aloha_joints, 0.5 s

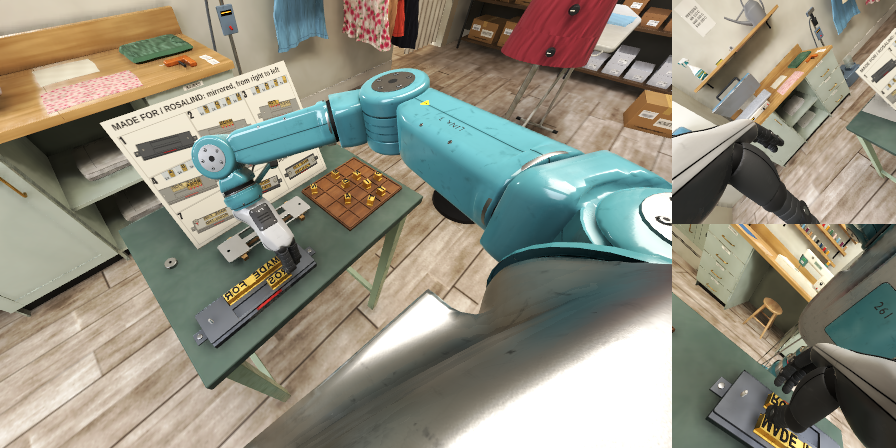R joints 89 22 -100 81 117 -97 -124, 398 -127 68, -1 1 -100, -100 -4 1, 27, tips 15 26 124, 24 67 125, 6 68 125. L joints 104 56 -51 94 75 -105 30, 504 353 419, 0 0 -100, -100 0 0, 96, tips 15 12 123, 21 -106 124, 4 -106 125. Torso joints 331. Base. Head -38 52. Camera 119 -46 520, 49 -38 -79, -61 -79 0
[1.815, 0.985, -0.884, 1.640, 1.307, -1.831, 0.525, 1.00, 0.015, 0.012, 0.123, 0.021, -0.106, 0.124, 0.004, -0.106, 0.125, 1.554, 0.392, -1.747, 1.422, 2.043, -1.694, -2.163, 0.28, 0.015, 0.026, 0.124, 0.024, 0.067, 0.125, 0.006, 0.068, 0.125, 0.331, 0.000, 0.000, 0.000, -0.660, 0.906]

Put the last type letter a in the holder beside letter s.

[1.820, 0.982, -0.883, 1.636, 1.307, -1.836, 0.524, 1.00, 0.015, 0.012, 0.123, 0.021, -0.106, 0.124, 0.004, -0.106, 0.125, 1.578, 0.631, -1.773, 1.307, 2.068, -1.715, -2.266, 0.28, 0.015, 0.026, 0.124, 0.024, 0.067, 0.125, 0.006, 0.068, 0.125, 0.330, 0.000, 0.000, 0.000, -0.658, 0.905]
